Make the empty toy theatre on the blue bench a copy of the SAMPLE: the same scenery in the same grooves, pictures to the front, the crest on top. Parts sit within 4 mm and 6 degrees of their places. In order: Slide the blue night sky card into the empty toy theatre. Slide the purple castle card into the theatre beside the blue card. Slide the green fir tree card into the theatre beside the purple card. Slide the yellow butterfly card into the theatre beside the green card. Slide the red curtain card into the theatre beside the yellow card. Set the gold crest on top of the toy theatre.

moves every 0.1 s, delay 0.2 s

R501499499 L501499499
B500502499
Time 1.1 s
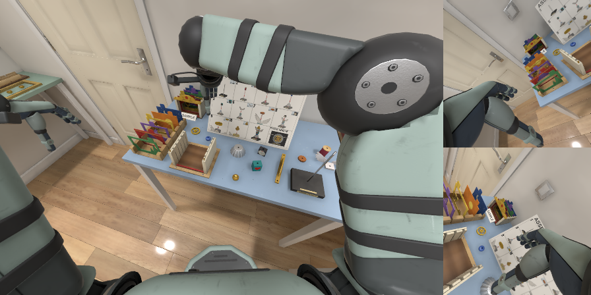C550 R490570359500600500497500600080t513490603i518589604m503590605r489590602e537519284 L396568320501600500503500400081t513510603i518411604m503411605r489410602e450508267

B500507497
B501514495
B501521493
R498500499 B501528490
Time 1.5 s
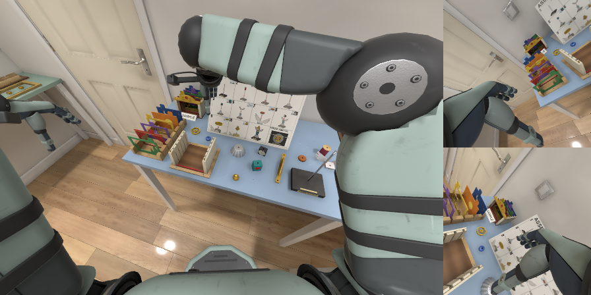C550 R489570359499600500497500600080t513490603i518589604m503590605r489590602e536519284 L396567320500600500503500400081t513510603i518411604m503411605r489410602e450508267

B502535487
B503542485
B503547483
B503551482
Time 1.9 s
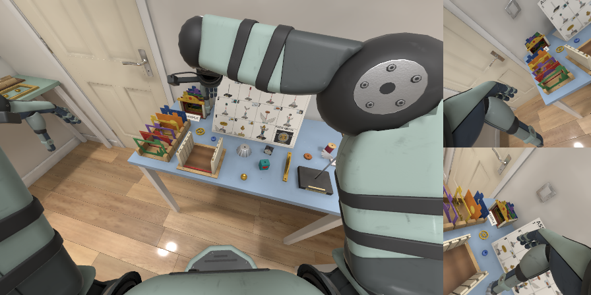C550 R489570359500600500497500600080t513490603i518589604m503590605r489590602e536519284 L396567320500600500503500400081t513510603i518411604m503411605r489410602e449508267

B503555480
B503559479
B503562477
B504564477
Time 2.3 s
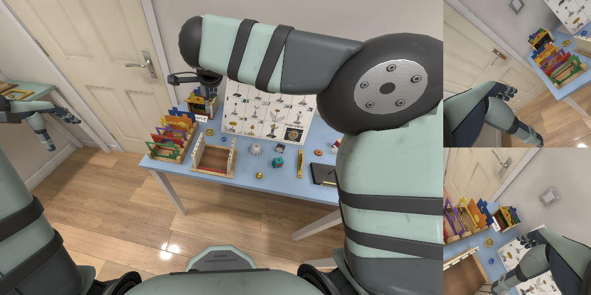C550 R490570359500600500497500600080t513490603i518589604m503590605r489590602e536519284 L396567320501600500503500400081t513510603i518411604m503411605r489410602e449508267

B504565476
B504566476
B504566476
B504566476
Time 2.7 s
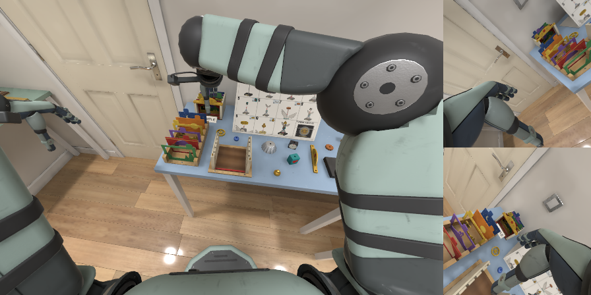C550 R490570359500600500497500600080t513490603i518589604m503590605r489590602e537519284 L396568320501600500503500400081t513510603i518411604m503411605r489410602e450508267

B504563477
B504560478
B504557480
B503553481
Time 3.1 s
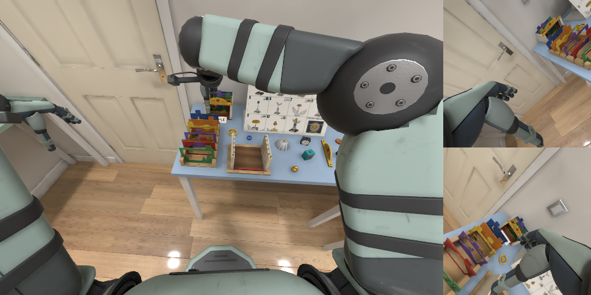C550 R490570359500600500497500600080t513490603i518589604m503590605r489590602e537519284 L396568320501600500503500400081t513510603i518411604m503411605r489410602e451508267

B503549482
B502544484
B502538486
B501531489
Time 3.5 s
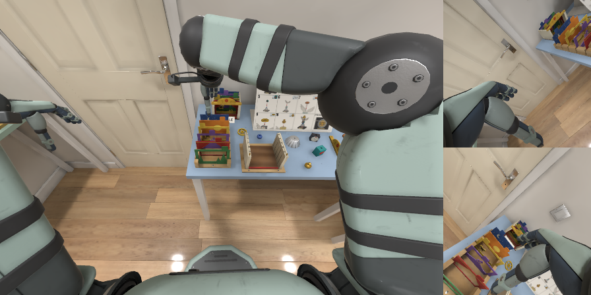C550 R490570359500600500497500600080t513490603i518589604m503590605r489590602e538519284 L396568320501600500503500400081t513510603i518411604m503411605r489410602e451508267

B501525491
B501518493
B501511496
hold
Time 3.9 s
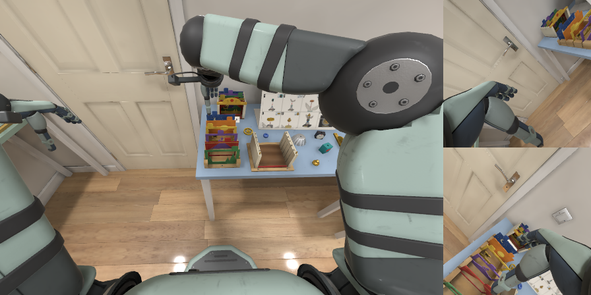C550 R490570359500600500497500600080t513490603i518589604m503590605r489590602e538519284 L397568320501600500503500400081t513510603i518411604m503411605r489410602e452508267

hold
hold
hold
hold
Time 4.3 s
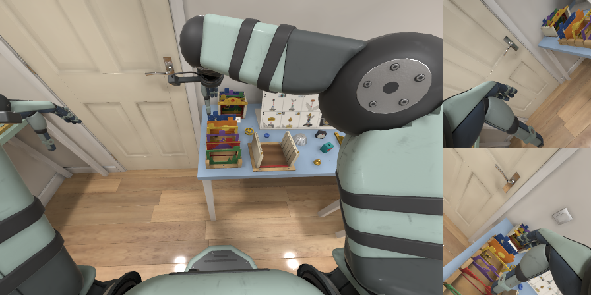C550 R490570359500600500497500600080t513490603i518589604m503590605r489590602e537519284 L396567320500600500503500400081t513510603i518411604m503411605r489410602e450508267

hold
hold
hold
Rt502500500i500499500m500499500r500499500
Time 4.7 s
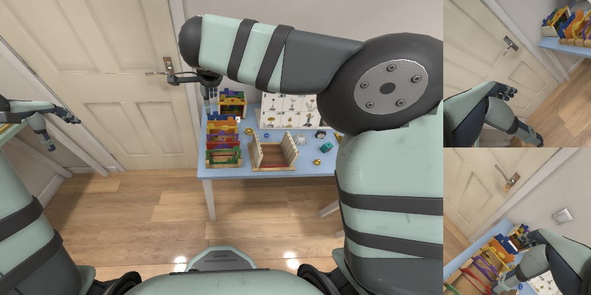C550 R490570359500600500497500600080t513490603i518589604m503590605r489590602e537519284 L396568320501600500503500400081t513510603i518411604m503411605r489410602e450508267

Rt500510501m500488501r500492501
Rt498518502i501490503m500487501r499487503
Rt498530503i500487503m500487501r497487502
Rt499528500m500487499r497487501
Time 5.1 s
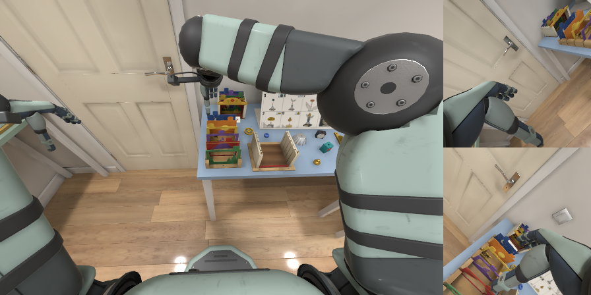C550 R490570359500600500497500600073t513498605i518587605m503581606r489583603e537519284 L396568320501600500503500400081t513510603i518411604m503411605r489410602e450508267

Rt501526499i500495501m500488500r498487500
Rt503524496i500497500m500489499r500487499
Rm500491500r501487499
Rm500492499r502488498
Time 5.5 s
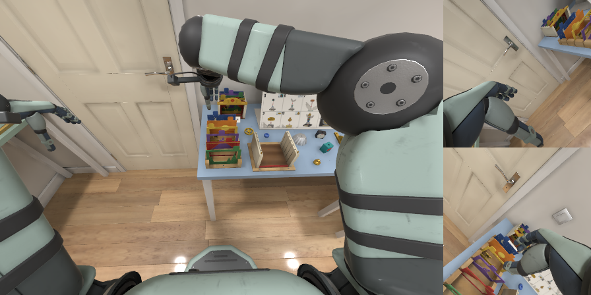C550 R490570359500600500497500600030t512529605i518576608m503567606r487567604e537519284 L396568320501600500503500400081t513510603i518411604m503411605r489410602e450508267

Ri500497500r502488497
Ri500497500r502488496
Ri500497500m500499500r502488496
Ri500497499r501489495
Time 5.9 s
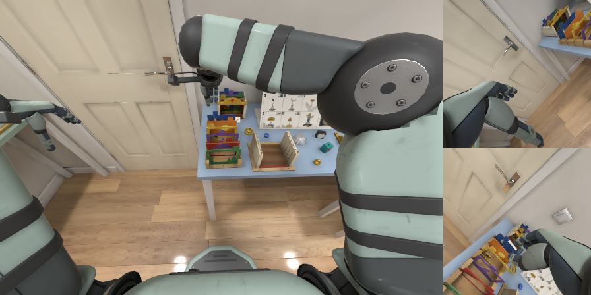C550 R490570359500600500497500600014t514539603i518571607m503559605r489551600e537519284 L396568320501600500503500400081t513510603i518411604m503411605r489410602e450508267

Rr501489494
Ri500497499r501490494
R502499498i500496499r502490493
Ri500495499r502491493
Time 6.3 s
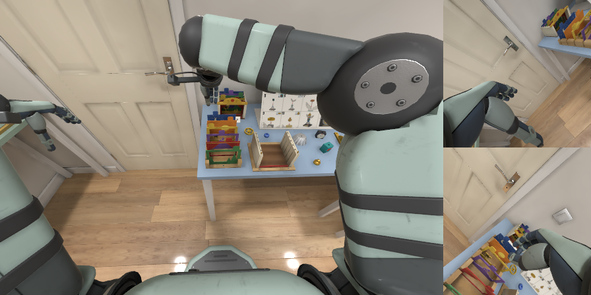C550 R490570359500600500497500600012t514539602i518568606m503559605r490537594e537519284 L396568320501600500503500400081t513510603i518411604m503411605r489410602e450508267

R502499498r501491492
Rr501492492
Rr501493491
Rr501493491
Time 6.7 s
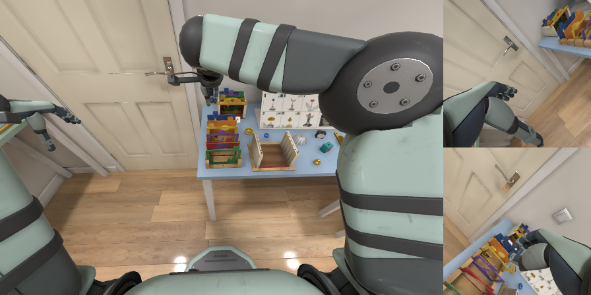C550 R490570359500600500497500600009t514539602i518564606m503559605r492528586e537519284 L396568320501600500503500400081t513510603i518411604m503411605r489410602e450508267

R502501502501499500500r501496493
R503505507502497501500r500497494
R504512517503495502500r500499495
R506520529505491503500r500500496
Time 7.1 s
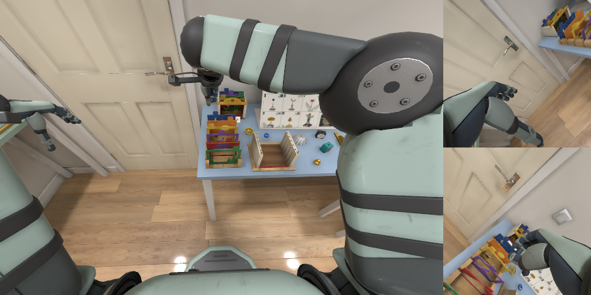C550 R490571360499600501495499600009t514539602i518564606m503559605r493522576e538519285 L396568320501600500503500400081t513510603i518411604m503411605r489410602e450508267

R508526539507488503500r500500496
R509529543509487504500r500501496
R509530544509487504500r500501496
R509531543509487504500r500501497
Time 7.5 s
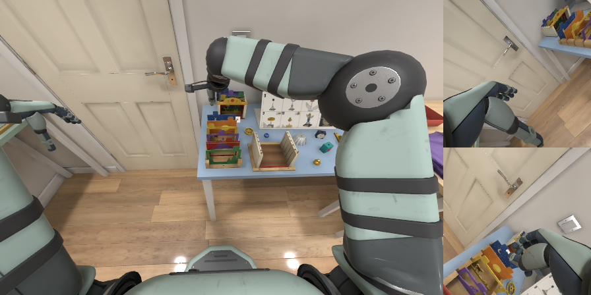C550 R493583378494599511478487597010t514539602i518564605m503559605r493522570e545527294 L396568320501600500503500400081t513510603i518411604m503411605r489410602e450508267

R507534539508488504500r500501496
R506536532507490504500r500501496
R505534522505493503500
R503525510r500501497
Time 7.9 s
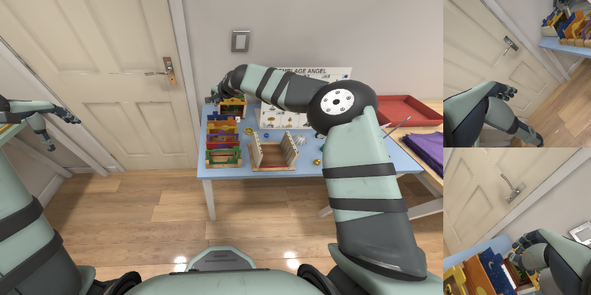C550 R496597393487597519464477591010t514539602i518564605m503559605r493523566e549541303 L396567320501600500503500400081t513510603i518411604m503411605r489410602e450508267

R501513502r500501497
R500504498r500501497
R501500498r500502497
Rr500502497
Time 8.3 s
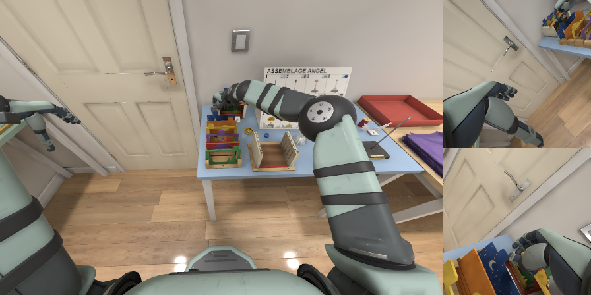C550 R496604396486597521462475589010t514539602i518564605m503559605r493524562e550546306 L396567320501600500503500400081t513510603i518411604m503411605r489410602e450508267

Rr499502497
R501502499
R502506499r500501498
R502513499r500501498
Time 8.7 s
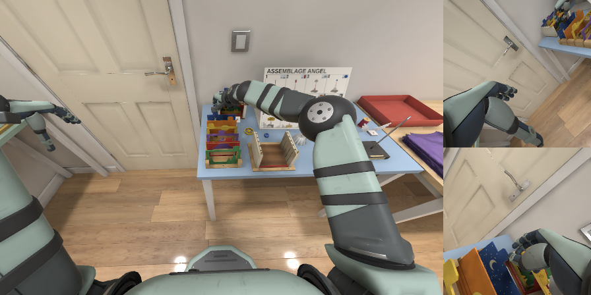C550 R496604397486597521462475589010t514539602i518564605m503559605r492526559e550547306 L396567320501600500503500400081t513510603i518411604m503411605r489410602e450508267

R503520499
R502521498
R501516498
R501509498
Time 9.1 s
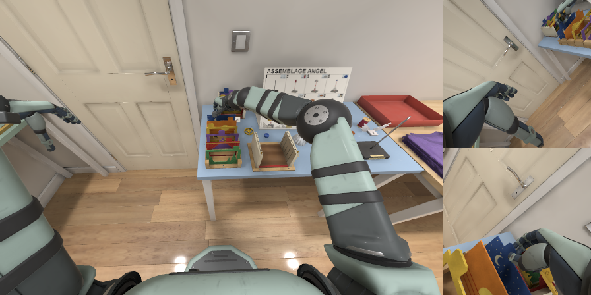C550 R497612397486597521462475589010t514539602i518564606m503559605r492527557e550550307 L396567320501600500503500400081t513510603i518411604m503411605r489410602e450508267

hold
R501499498
hold
hold
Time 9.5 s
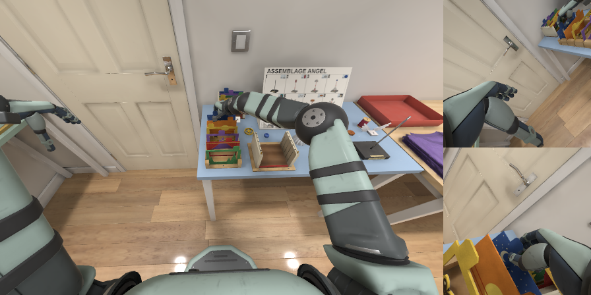C550 R497614396486597521462475589010t514539602i518564605m503559605r492527557e550551308 L396567320501600500503500400081t513510603i518411604m503411605r489410602e450508267

hold
Rt502510495i500495500m500496501
Rt503516491i500496500
Rt503515491i500496500m500496500
Rt502512491i500496500m500496499
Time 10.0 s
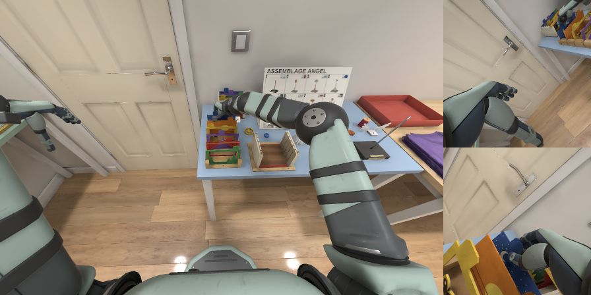C550 R497614396486597521462475589000t516549598i518561606m503556606r492527557e550551308 L396567320501600500503500400081t513510603i518411604m503411605r489410602e450508267

Rt502513489i500496500m500494498
Rt502514488
Rt502513488
hold
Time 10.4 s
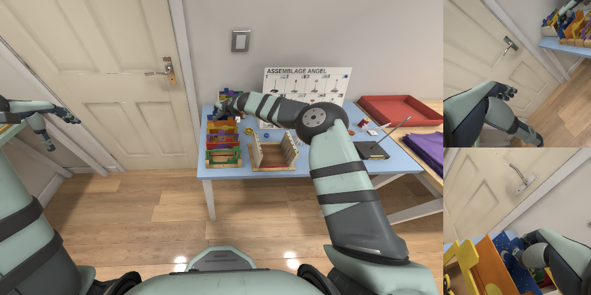C550 R497614396486597521462475589000t517553594i518562606m503556606r492527557e550551308 L396567320501600500503500400081t513510603i518411604m503411605r489410602e450508267

hold
R501492499t501511490
R501484499
R501469499
R501457498
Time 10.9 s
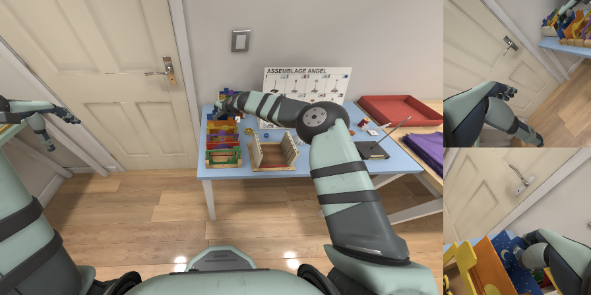C550 R497611396486597521462475589000t518553594i518562606m503556606r492527557e550549307 L396567320501600500503500400081t513510603i518411604m503411605r489410602e450508267

R501448498e498481491
R505447496e501481491
R516451491
R528460485
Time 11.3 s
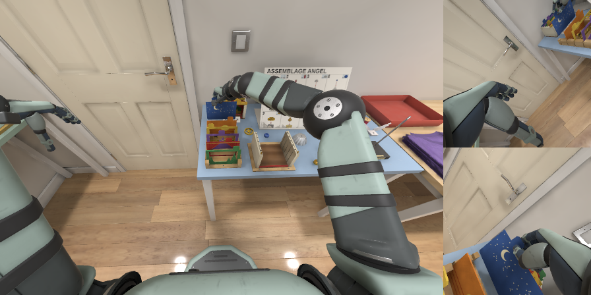C550 R498589396485597521462475589000t518553594i518563606m503556606r492527557e551541303 L396568320501600500503500400081t513510603i518411604m503411605r489410602e450508267

R540474478
R547487474
R550496473
R549499473
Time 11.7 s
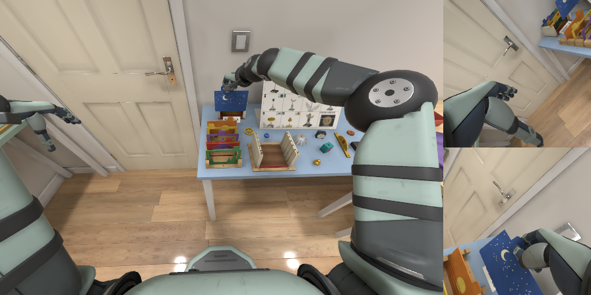C550 R513580388485597521463475589000t518553594i518563606m503556606r492527557e566530295 L396568320501600500503500400081t513510603i518411604m503411605r489410602e450508267

R549500472
R549499472
R549499472500500499500e542504473
R547501473
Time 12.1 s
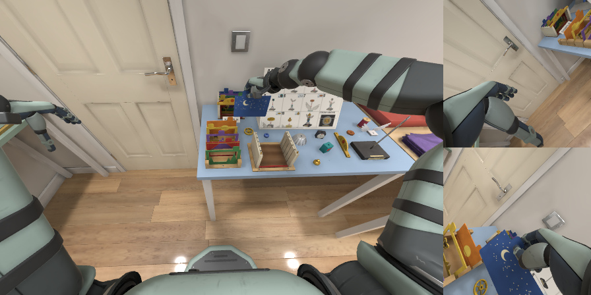C550 R536580375485597521462474589000t518553594i518563606m503556606r492527557e586527284 L396568320501600500503500400081t513510603i518411604m503411605r489410602e449508267

R542509476
R535517481
R520519488
R507516495
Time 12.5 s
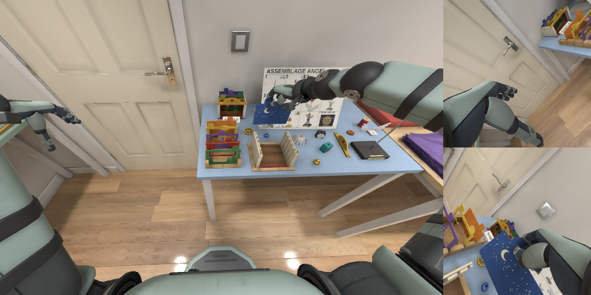C550 R551584366486597522462474589000t518553594i518563606m503556606r492527557e601532274 L396567320501600500503500400081t513510603i518411604m503411605r489410602e449508267

R501509498
R499502499
R499499499
hold
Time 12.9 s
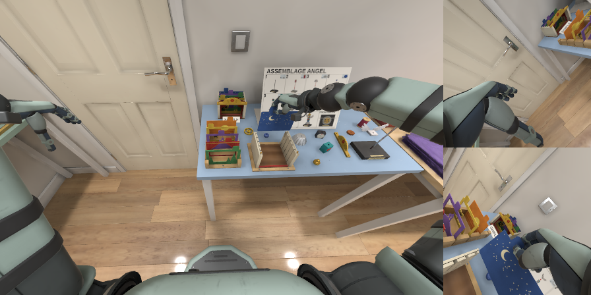C550 R553588365486597521462475589000t518553594i518563606m503556606r492527557e603534273 L396568320501600500503500400081t513510603i518411604m503411605r489410602e449508267

hold
hold
R499499499
R498499499
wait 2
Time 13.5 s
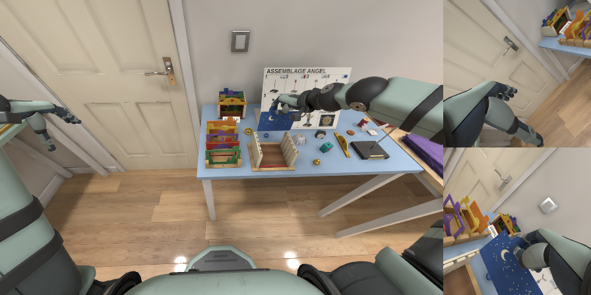C550 R553588365486597521462475589000t518553594i518563606m503556606r492527557e603534273 L396567320500600500503500400081t513510603i518411604m503411605r489410602e449508267

hold
R500501499501499501500
R499503499502498501500
R500506499
R500507499
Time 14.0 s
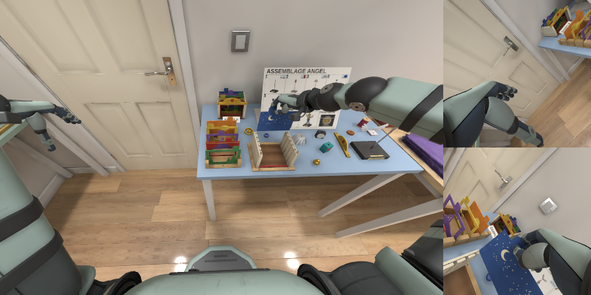C550 R552589365485596522461473588000t518553594i518563606m503556606r492527557e604535273 L396567320501600500503500400081t513510603i518411604m503411605r489410602e449508267

R500508499
R499508499
R499509499
R500511499
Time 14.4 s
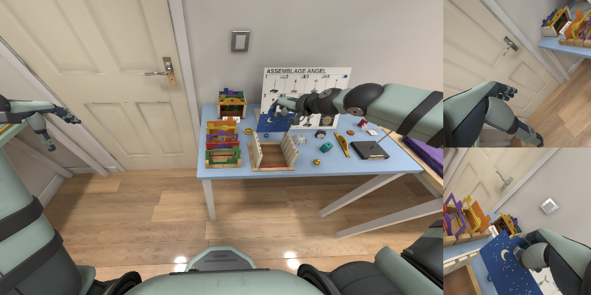C550 R552592365485596522461473588000t518553594i518563606m503556606r492527557e604536274 L396567320501600500503500400081t513510603i518411604m503411605r489410602e449508267

R500519499
R500527498
R499532499
R499532499
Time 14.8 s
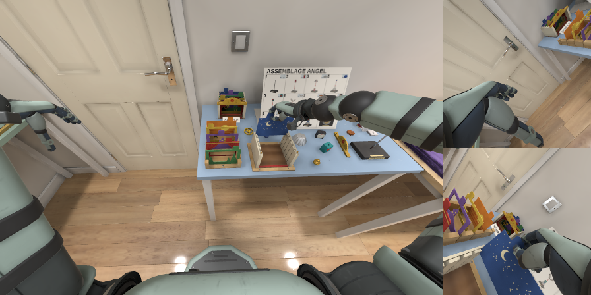C550 R552601365485596522461473588000t518553594i518563606m503556606r492527557e605539276 L396567320501600500503500400081t513510603i518411604m503411605r489410602e449508267

R500527499
R500519499
R499512499
R499508498e501508504
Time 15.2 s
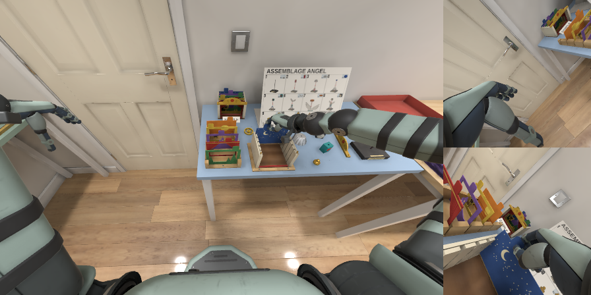C550 R552612365485596522461473588000t518553594i518563606m503556606r492527557e605544279 L396567320500600500503500400081t513510603i518411604m503411605r489410602e449508267

R500504499
R500501499
hold
hold
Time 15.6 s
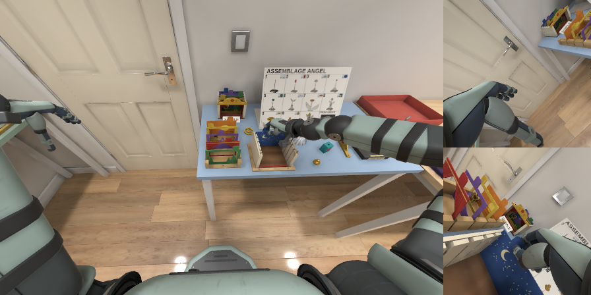C550 R552615365485596523461473588000t518553593i518563606m503556606r492527557e606546280 L396567320500600500503500400081t513510603i518411604m503411605r489410602e449508267

Rt497487507i500503499m500504500
Rt496484508
Ri499503499
Rt497489506i499501500
Rt499498502i500499500m500500499
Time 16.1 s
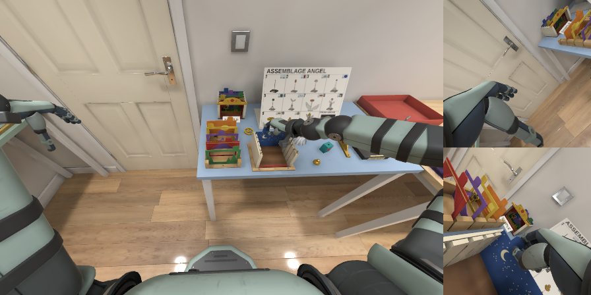C550 R552615365485596523461473588006t515543599i518565605m503559606r492527557e606546280 L396567320501600500503500400081t513510603i518411604m503411605r489410602e449508267

Rt500502500i500498500
hold
Rt500502500
hold
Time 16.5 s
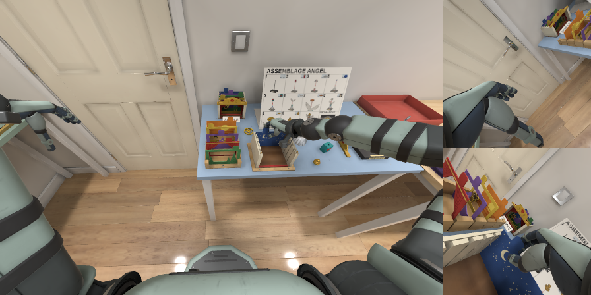C550 R552615365485596523461473588010t514539602i517564605m503559605r492527557e606546280 L396567320501600500503500400081t513510603i518411604m503411605r489410602e449508267

hold
hold
hold
R500493499
R499485499
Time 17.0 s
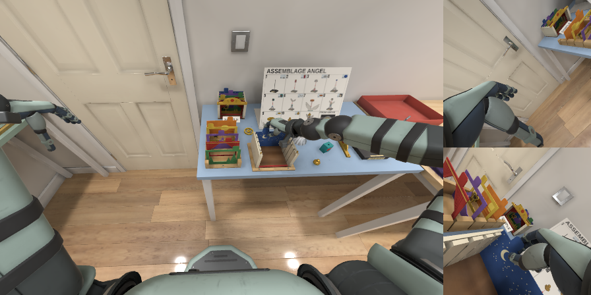C550 R552615365485596522461473588009t514540602i517564605m503559605r492527557e606546280 L396567320501600500503500400081t513510603i518411604m503411605r489410602e449508267

R496472498
R490464498
R472472498500500498500
R455486497499500497500
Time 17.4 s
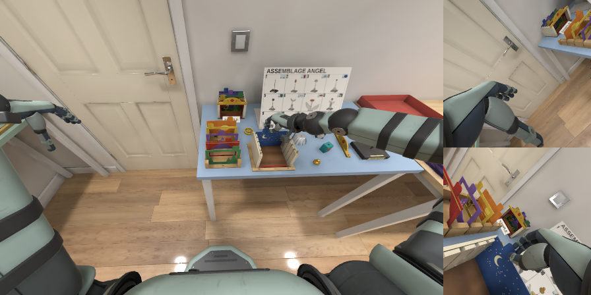C550 R549603365485596523461473588009t514540602i517564605m503559605r492527557e605541278 L396567320500600500503500400081t513510603i518411604m503411605r489410602e449508267

R446496497499500496500
R444499497500501496500
R445499496500501497500
R447499495500500497500e455491520
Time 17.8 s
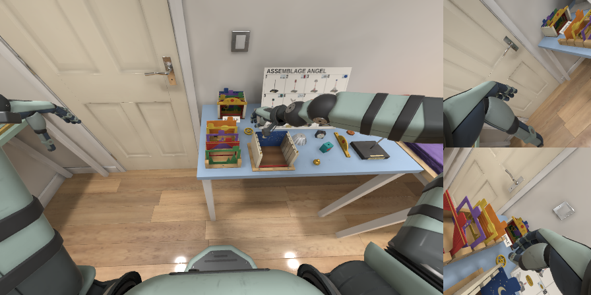C550 R527601364490597522460476589009t514540602i517564605m503559605r492527557e590532285 L396567320501600500503500400081t513510603i518411604m503411605r489410602e450508267

R450501496500500497500e455495519
R455504497500501497500e458498516
R470507498e470501511
R485509498
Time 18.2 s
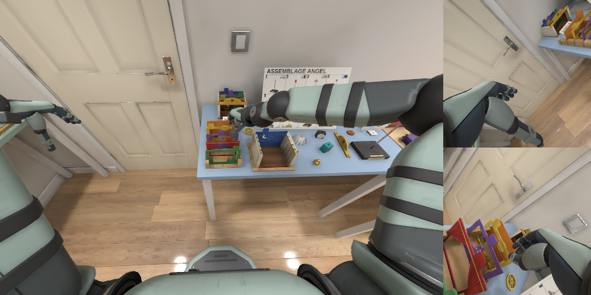C550 R507602364495598522460478589009t514540602i517564605m503559605r492527557e571529293 L396568320501600500503500400081t513510603i518411604m503411605r489410602e450508267

R496506498
hold
hold
hold
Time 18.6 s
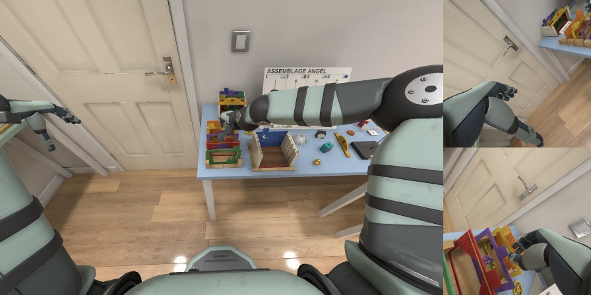C550 R504605363495598522460478589009t514540602i517564605m503559605r492527557e567529295 L396567320501600500503500400081t513510603i518411604m503411605r489410602e449508267

hold
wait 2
R502499500
hold
hold
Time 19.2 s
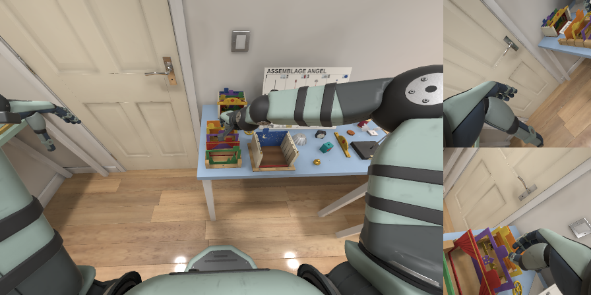C550 R505604364495597522460478589009t514540602i517564605m503559605r492527557e567529295 L396567320501600500503500400081t513510603i518411604m503411605r489410602e450508267

hold
R500504499
R500509499
R500516499
R500521499500501500500
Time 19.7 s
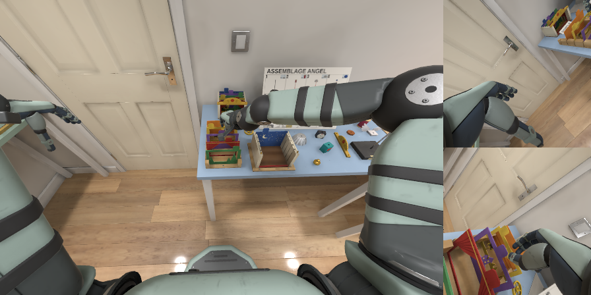C550 R505606364495597522460478589009t514540602i517564605m503559605r492527557e567530295 L396567320501600500503500400081t513510603i518411604m503411605r489410602e450508267

R500518498
R500512497
R500506498
hold
